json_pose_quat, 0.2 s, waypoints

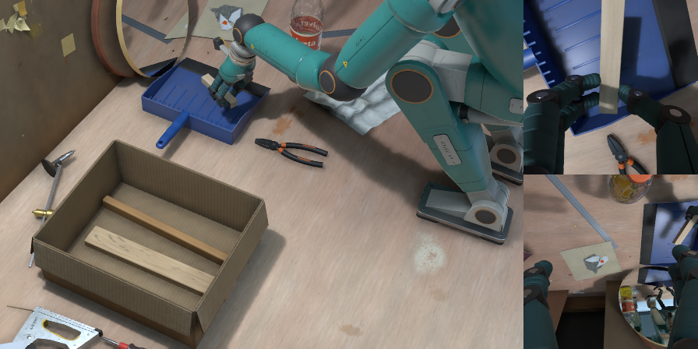R 609 -182 349, 0 0 -100, 0 100 0, 126, tips 0 -75 146, 12 74 147, -12 74 147. L 608 75 79, 24 -6 -97, -41 -91 -4, 15, tips 0 15 145, 12 -18 146, -12 -17 146. Camera -2 1287 1407, 25 -59 -77, -90 -44 4
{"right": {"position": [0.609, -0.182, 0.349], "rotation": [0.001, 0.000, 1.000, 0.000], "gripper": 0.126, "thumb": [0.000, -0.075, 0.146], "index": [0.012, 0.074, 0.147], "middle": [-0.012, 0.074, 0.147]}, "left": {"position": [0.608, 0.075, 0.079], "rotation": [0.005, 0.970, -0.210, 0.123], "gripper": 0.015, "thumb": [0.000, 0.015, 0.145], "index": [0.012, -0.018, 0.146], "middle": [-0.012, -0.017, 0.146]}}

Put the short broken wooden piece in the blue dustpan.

{"right": {"position": [0.608, -0.182, 0.349]}, "left": {"position": [0.608, 0.075, 0.075], "gripper": 0.000, "thumb": [0.000, -0.005, 0.135], "index": [0.012, -0.002, 0.140], "middle": [-0.012, -0.001, 0.140]}}
